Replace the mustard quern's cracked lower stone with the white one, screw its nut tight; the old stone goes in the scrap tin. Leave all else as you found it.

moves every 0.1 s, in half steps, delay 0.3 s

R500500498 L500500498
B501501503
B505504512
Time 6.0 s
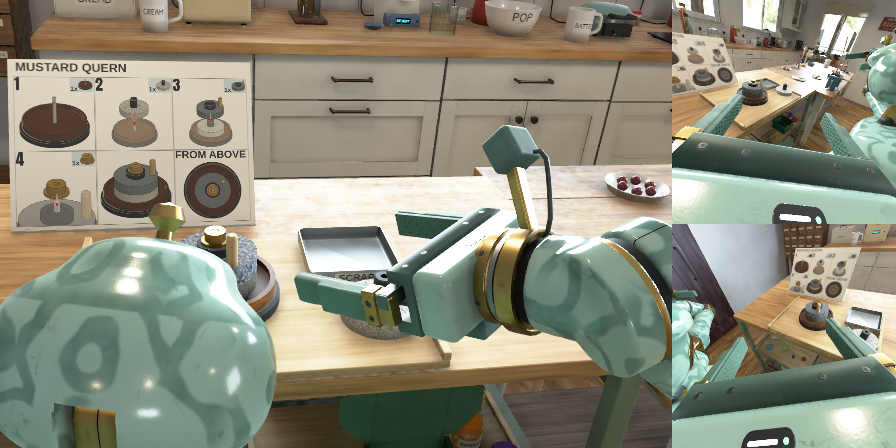C528 R510568371432530566567490574110e596603349 L408580354570508571571504430110e346622367

B510507523
B514511534
B517514543
B520517549
B522519554
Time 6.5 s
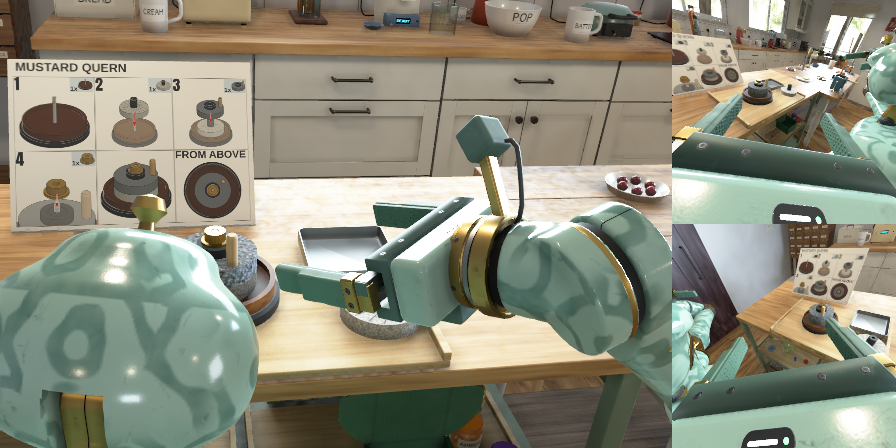C528 R502569378427530562562490578110e589603362 L401580355565508575575504434110e339622363

B523519556
B523518556
B521517552
B519516546
L500498498 B516513538
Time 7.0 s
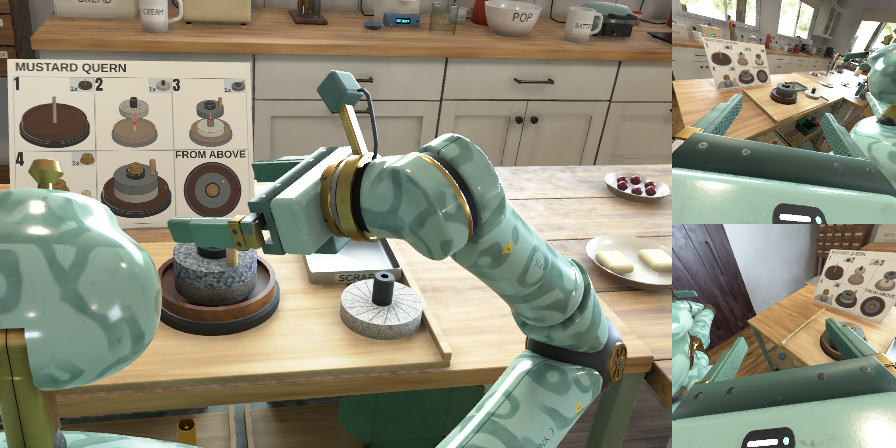C528 R473569396417530546546490588110e563603397 L379581353549508587587503451110e317622349

B511509527
B507505516
hold
hold
R502498499
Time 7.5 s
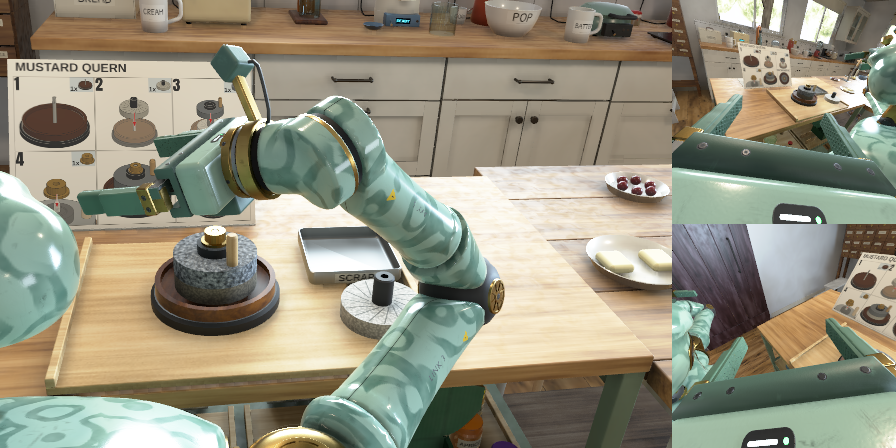C528 R454568404412530536534490593110e543603416 L366580350538508592592503462110e305622338

hold
hold
hold
E499500
E486492
E458476
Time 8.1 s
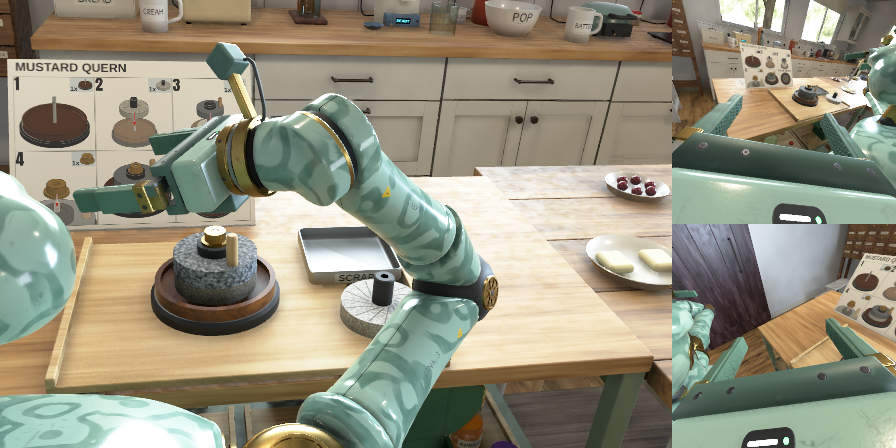C528 R454568404411530536534490593110e542603417 L366580350538508592592504462110e305622338

E425456
E398441
E388435
E399442
E428458
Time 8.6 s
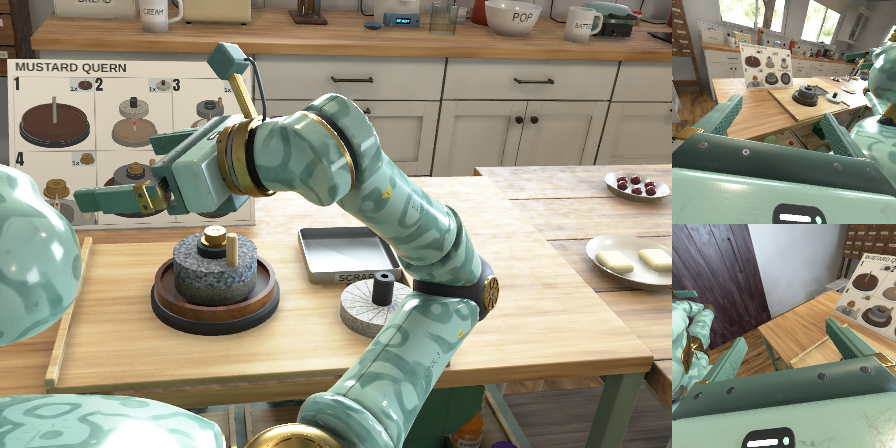C528 R454568404411530536534490593110e542603417 L366580350538508592592503462110e305622338

hold
hold
hold
hold
hold
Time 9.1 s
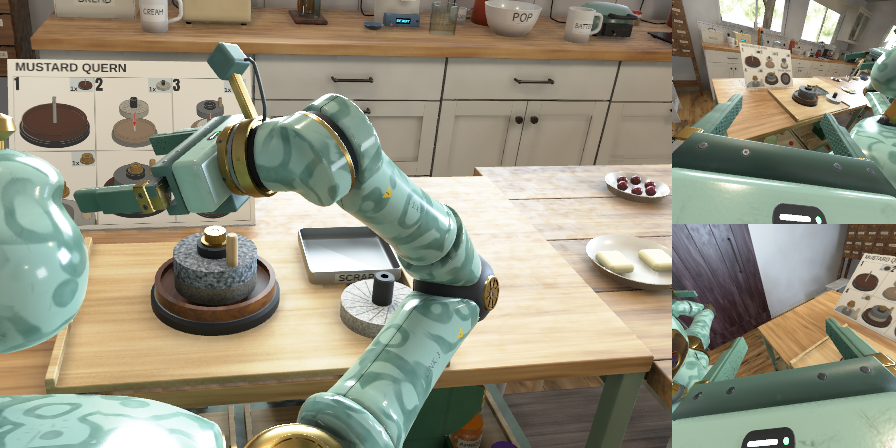C528 R454568404411530536534490593110e542603417 L366580350538508592592504462110e305622338

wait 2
R501500502498500501500
R496500512489504500500
R492504529473510497500
R485510546456516496500
R481516567442526494500
R476528584428536491500
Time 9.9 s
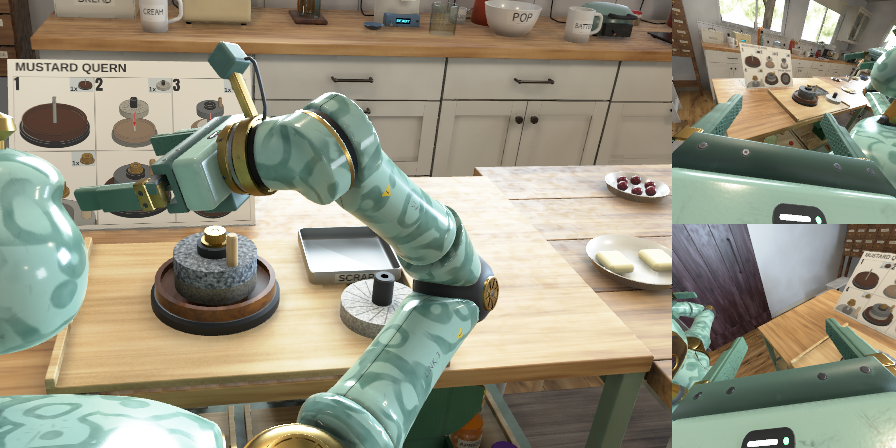C528 R454569406412532536536495593110e541602417 L366580350538508592592504462110e305622338

R475542597418548488500
R478558605413560484500
R487572608411574480500
R498580608412586478500
R513584602418596476500e457468506
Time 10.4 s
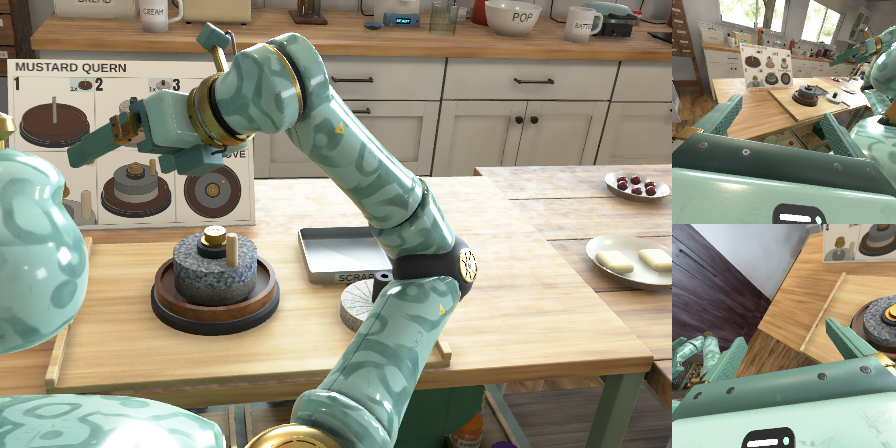C528 R448576427428561532564544563110e533596420 L366580350538508592592504462110e305622338

R527582593427604472500e460462500
R542574582438608472500e460464500
R552560570451606472500e459470499
R557546560462600474500e463472497
R556530547472592476500
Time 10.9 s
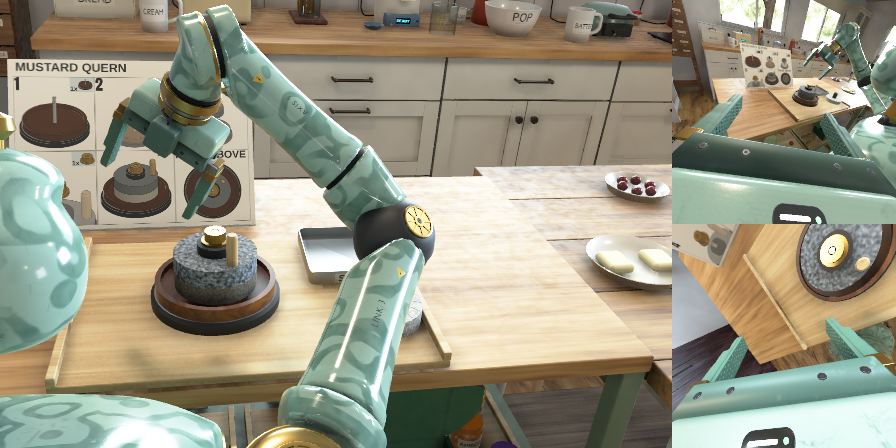C528 R450598454468593516583536457110e521588422 L366580350538508592592504462110e305622338

R552518536482580481500
R542508525490562485500
R529502515494542489500
R515500507498524494500
R507500502
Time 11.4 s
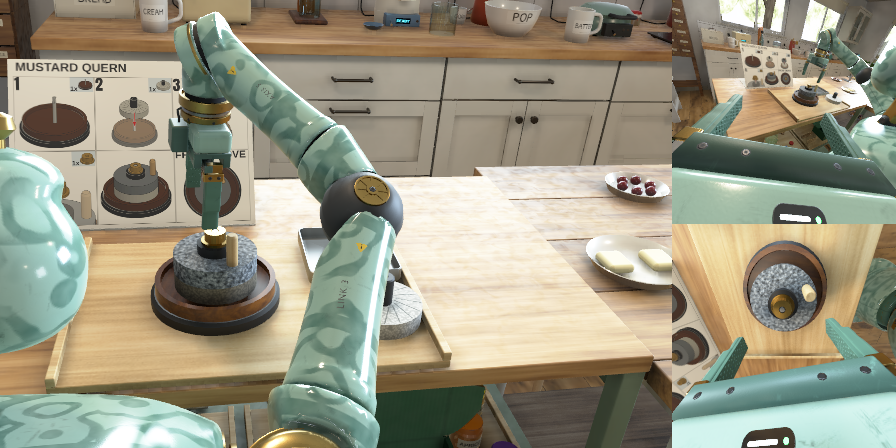C528 R464608468496600502523503403110e513582421 L366580350538508592592503462110e305622338

hold
hold
R500498500
hold
E501505
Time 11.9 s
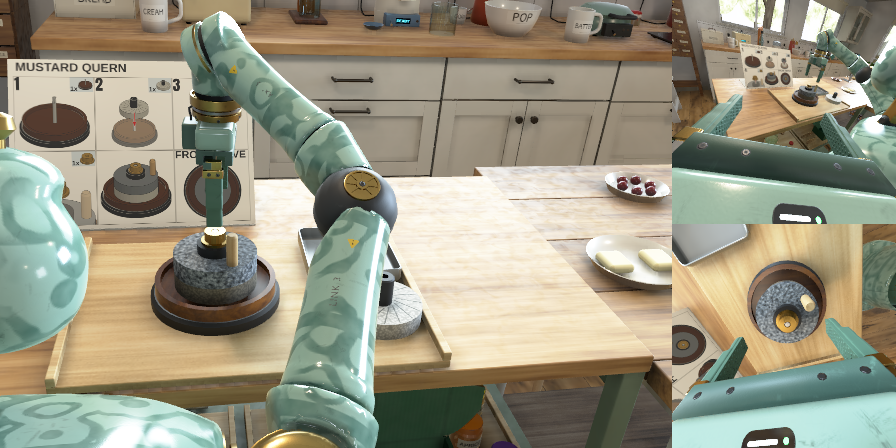C528 R467608469500600500508500400110e512582421 L366580350538508592592503462110e305622338

E504524
E509551
E512571
E513571
E509549
hold
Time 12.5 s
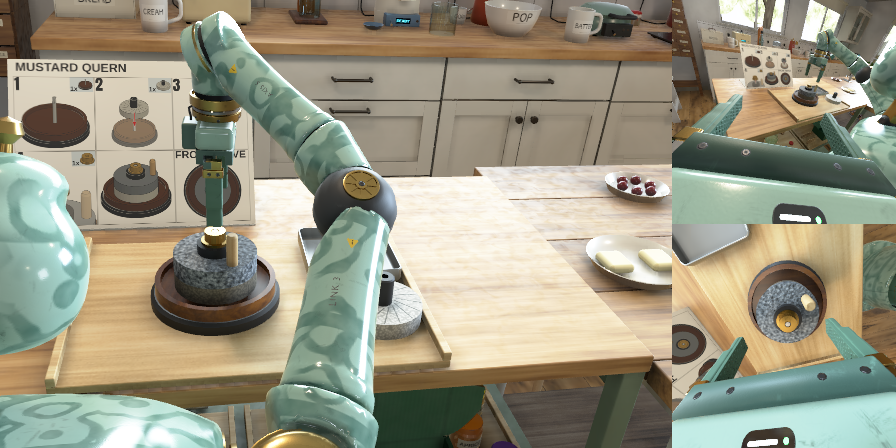C528 R467608470500600500508500400110e512582421 L366580350538508592592503462110e305622338

hold
hold
hold
hold
hold
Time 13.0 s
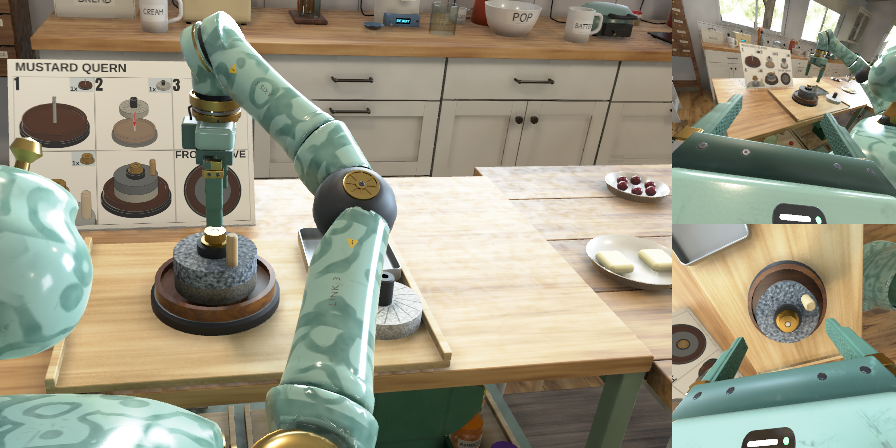C528 R467608470500600500508500400110e512582421 L366580350538508592592503462110e305622338

R501498497500500500460
R501498497500500500460
R499498498500500500460
R500500500500500500472
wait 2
R501502497
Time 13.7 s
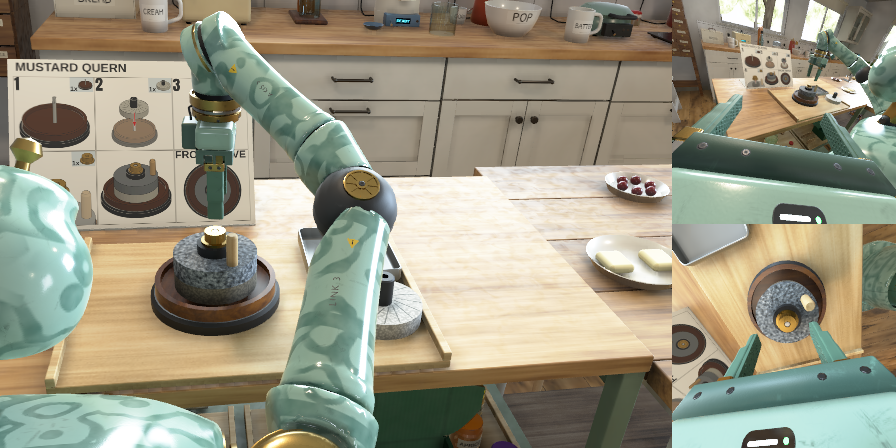C528 R467608469500600500508500400042e512582421 L366580350538508592592503462110e305622338

R498524492497500499500
R495550489
R496558493
R499548496
R499526498
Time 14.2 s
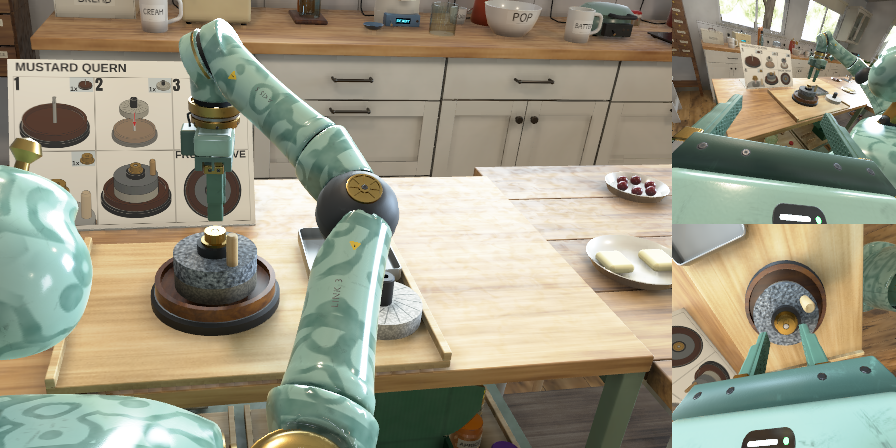C528 R466614468500600499508499400042e514586422 L366580350538508592592503462110e305622338

hold
hold
hold
hold
hold
hold
